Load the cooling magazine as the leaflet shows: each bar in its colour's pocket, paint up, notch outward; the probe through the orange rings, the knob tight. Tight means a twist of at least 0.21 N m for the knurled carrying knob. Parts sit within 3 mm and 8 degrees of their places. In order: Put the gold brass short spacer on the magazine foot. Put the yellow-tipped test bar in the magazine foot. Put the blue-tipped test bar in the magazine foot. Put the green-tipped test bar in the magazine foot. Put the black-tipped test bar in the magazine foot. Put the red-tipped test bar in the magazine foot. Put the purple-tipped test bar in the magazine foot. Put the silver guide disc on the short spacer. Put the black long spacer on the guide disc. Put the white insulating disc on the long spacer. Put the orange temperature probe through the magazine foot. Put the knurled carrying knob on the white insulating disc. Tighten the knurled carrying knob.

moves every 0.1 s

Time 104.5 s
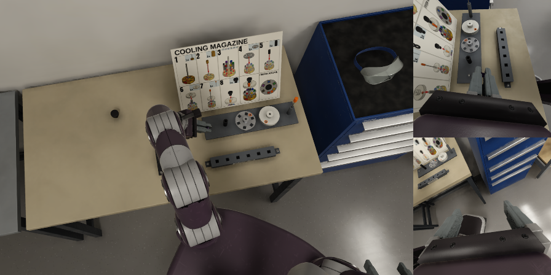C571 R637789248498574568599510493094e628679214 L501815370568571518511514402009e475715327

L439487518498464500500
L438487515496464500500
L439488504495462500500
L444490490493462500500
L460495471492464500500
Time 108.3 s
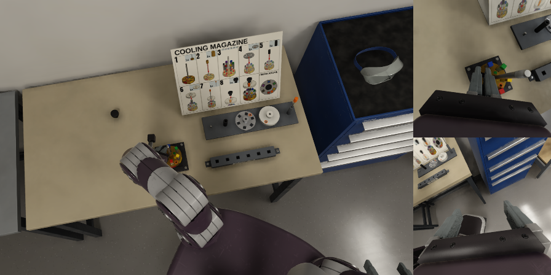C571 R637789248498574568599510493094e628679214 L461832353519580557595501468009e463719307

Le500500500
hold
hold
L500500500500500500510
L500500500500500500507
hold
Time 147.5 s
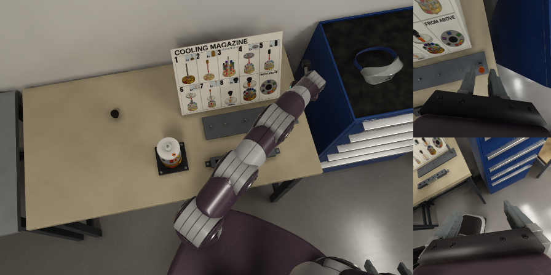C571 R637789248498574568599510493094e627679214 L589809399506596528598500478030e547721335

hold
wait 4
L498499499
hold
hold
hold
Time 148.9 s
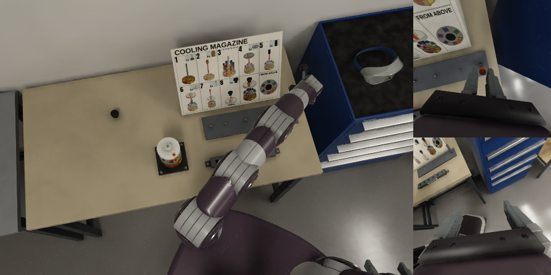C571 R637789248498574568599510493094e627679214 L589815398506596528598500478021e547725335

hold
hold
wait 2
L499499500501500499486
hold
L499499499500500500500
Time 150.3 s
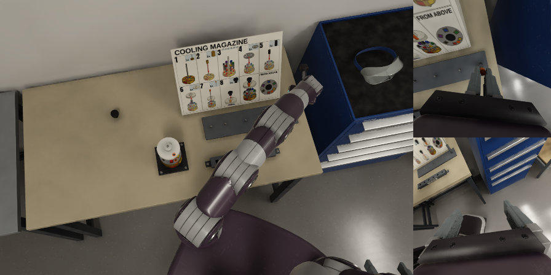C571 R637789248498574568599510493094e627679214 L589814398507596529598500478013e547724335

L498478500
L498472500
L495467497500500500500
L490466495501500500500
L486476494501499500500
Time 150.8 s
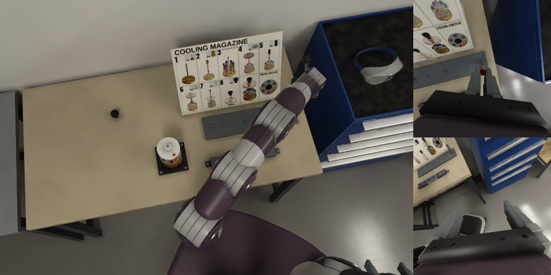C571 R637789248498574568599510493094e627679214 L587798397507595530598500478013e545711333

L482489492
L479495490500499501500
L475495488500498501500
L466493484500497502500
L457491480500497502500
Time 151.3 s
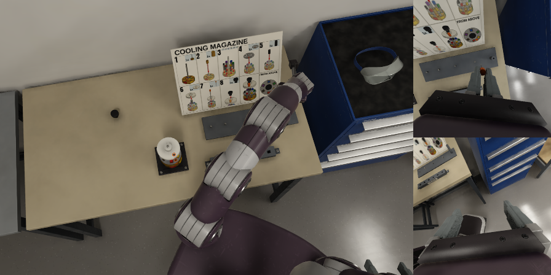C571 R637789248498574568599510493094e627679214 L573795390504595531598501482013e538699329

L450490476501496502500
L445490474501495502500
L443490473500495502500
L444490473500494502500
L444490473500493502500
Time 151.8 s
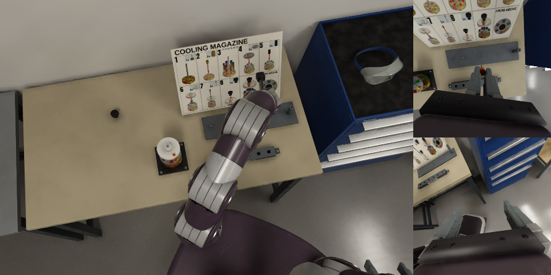C571 R637789248498574568599510493094e627679214 L544790377500594533600504491013e524683320

L443490473499492501500
L443490473498491501500
L443490473498490502500
L443490473498489501500
L444490472497488501500
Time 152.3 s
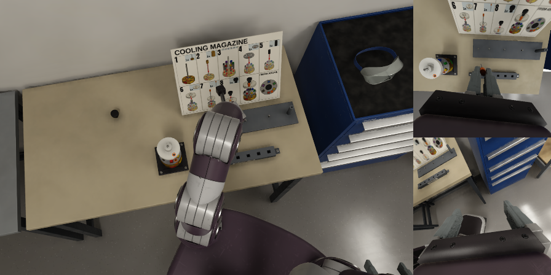C571 R637789248498574568599510493094e627679214 L514784362494595531600504508013e509673309

L444490473498486500500
L444490474499483500500
L444490474500482500500
L445490474500480499500
L446490475501479499500
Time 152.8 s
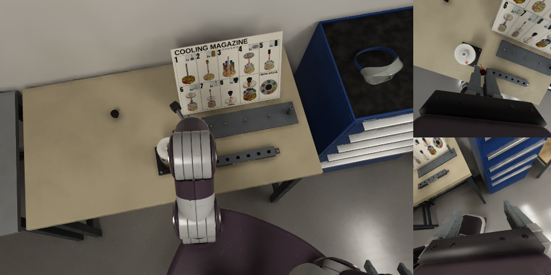C571 R637789248498574568599510493094e627679214 L484780348488595527592501539013e496666297

L450491477501480500500
L461499482500484500500
L475507490499489500500
L487508496
L495505500499498500500
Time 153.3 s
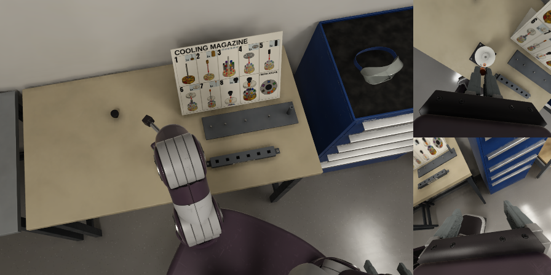C571 R637789248498574568599510493094e627679214 L470781341483596524582500557013e491666294

L499502501
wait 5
L500500501
hold
L500500500
hold
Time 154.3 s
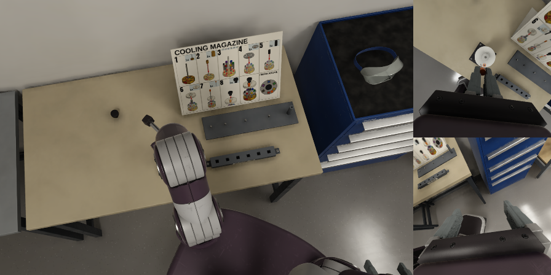C571 R637789248498574568599510493094e627679214 L470782341483596524582500558013e491666295

hold
hold
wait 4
L505501503500500501500
L510502506
L510503506
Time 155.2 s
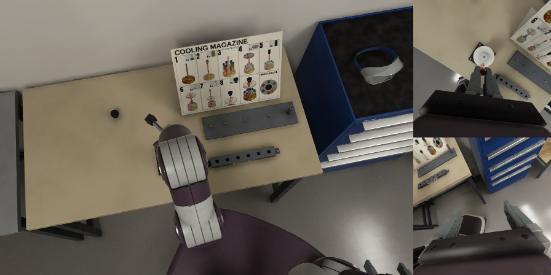C571 R637789248498574568599510493094e627679214 L472782342482596524581501558013e492667295

L505504503
L502505501500500500500
L500506500
L499504500
hold
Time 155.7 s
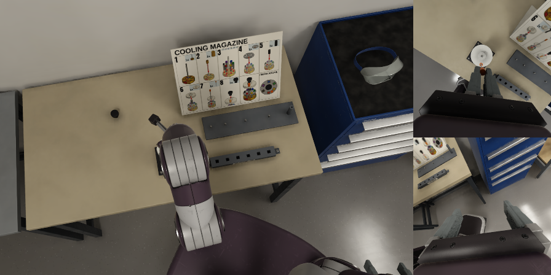C571 R637789248498574568599510493094e627679214 L474785343482596524581501558013e492670295

hold
L500509501
L500520501
L500525501
Re501500500 L499525500e499522505
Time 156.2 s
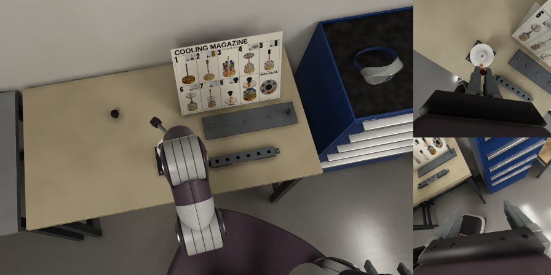C571 R637789248498574568599510493094e627679214 L474792343482596523581501558013e492676298

Re502500500 L499521500e499518504
Re502500500 L500514500e500513502
L500507500
L500504500
hold
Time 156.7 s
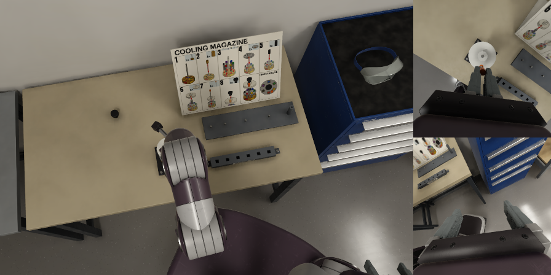C571 R637789248498574568599510493094e628679214 L474799343482595524581501558013e492682299

hold
hold
L499501501
L500504501
L500505501
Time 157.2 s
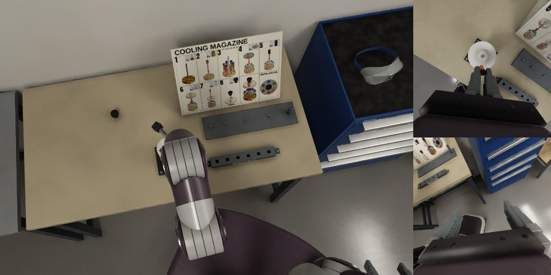C571 R637789248498574568599510493094e628679214 L474801343482596524581501558013e491683299

L500505501
L500505500
L500505500
L500505500
L500506500
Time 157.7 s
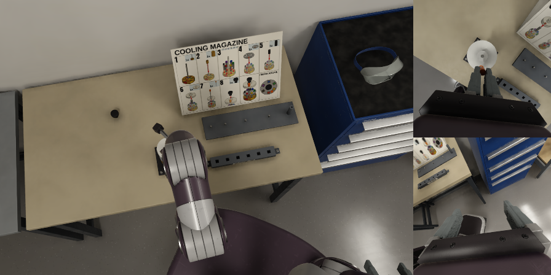C571 R637789248498574568599510493094e628679214 L474804343482595524581501558013e492686300

L499506501
L499505501
L500505500
L500505500
L500505500
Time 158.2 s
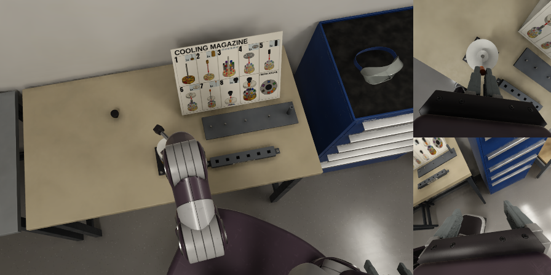C571 R637789248498574568599510493094e628679214 L474807343482595524581501558013e492689300

L499505501
L499505500
L500505500
L500505500
L500505500
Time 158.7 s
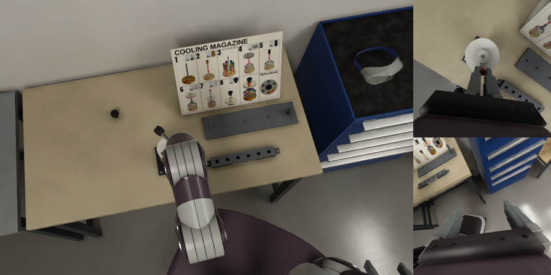C571 R637789248498574568599510493094e628679214 L474810343482595524581501558013e491692300

L499506500
L499506501
L500505500
L500500500
hold
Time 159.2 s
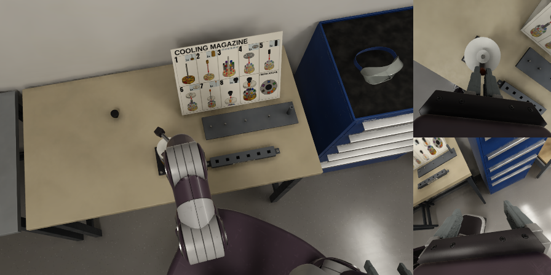C571 R637789248498574568599510493094e628679214 L474811343482595524581501558013e491694300

hold
hold
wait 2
L499500501500500500510
L500500501500500500508
hold
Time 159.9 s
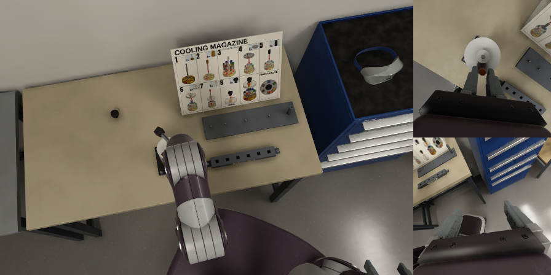C571 R637789248498574568599510493094e628679214 L474812343482595524581501558020e491694301

hold
hold
hold
L499491500
L497482501499500500503
L491483505498498500500
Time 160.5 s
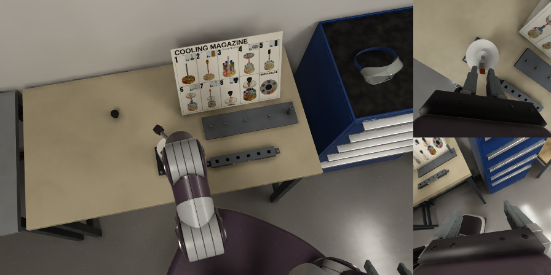C571 R637789248498574568599510493094e628679214 L473807344482596523581501558024e491690301

L481490511498495500503
L466496520502491502500
L453500529506489505504
L448504533507490506500
L449508534507491507503
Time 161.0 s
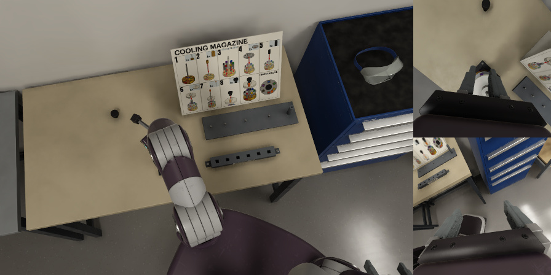C571 R637789248498574568599510493094e628679214 L451807357473593525571501571034e483692309

L452514535507492507500
L455519537507494507504
L458523537506495507500
L460526537506496507504
L461527537506497507500
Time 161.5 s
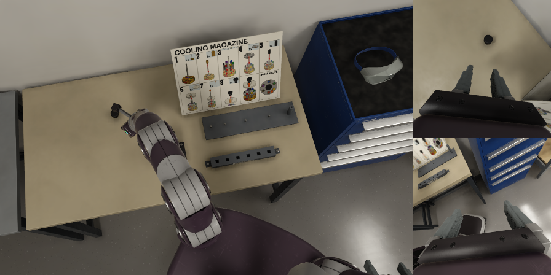C571 R637789248498574568599510493094e628679214 L428820376460586531563501578042e473713320

L462527537506497507503
L463526535506497507500
L466525533506498506500
L471520529506498506500
L477516523505499505503
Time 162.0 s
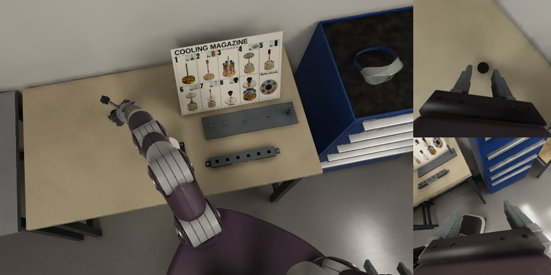C571 R636789248498574568599510493094e628679214 L410834393450579535558501581048e465737330

L484510516504499504500
L490505510
L496501505
hold
hold
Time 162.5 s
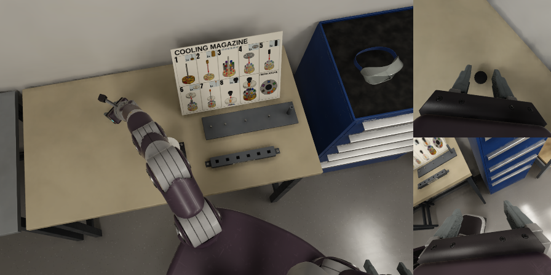C571 R637789248498574568599510493094e628679214 L406836397448577537558500582048e463745332

L500499500
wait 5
L501498500
hold
L501499499
hold
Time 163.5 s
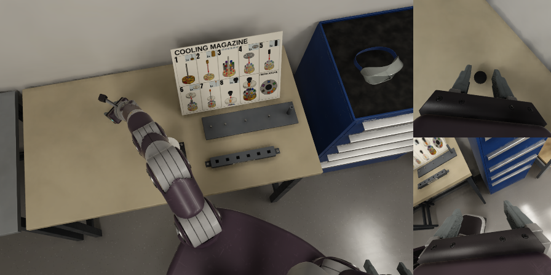C571 R637789248498574568599510493094e628679214 L406836397448577537558500581048e463745331

hold
L500506500500500500496
L501513500500500500491
L501514500
L501509500
L501504499
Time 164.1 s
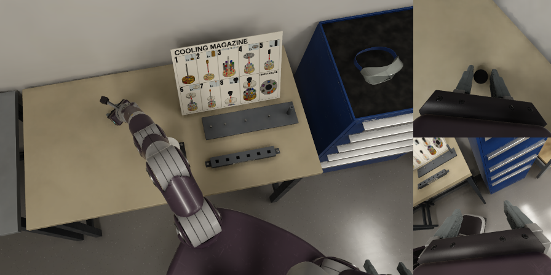C571 R637789248498574568599510493094e628679214 L407842397448577537558500581039e463750332

L500500499
hold
hold
L500500500
L500500500501500500483
